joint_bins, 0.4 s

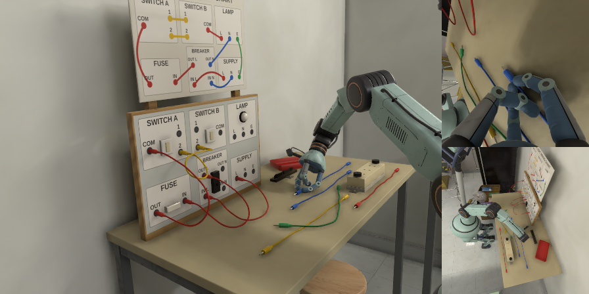R joints 40 43 71 41 90 37, 468 -216 9, 2 70 -71, 0 -71 -70, 12, tips 0 28 101, 7 0 142, -7 -1 141. Torso joints 92. Base. Camera -84 804 425, 65 -73 -21, -75 -66 -6

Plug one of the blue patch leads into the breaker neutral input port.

128 128 128 128 128 128 19 128 128 128 128 128 128 128 128 128 128 128 128 128
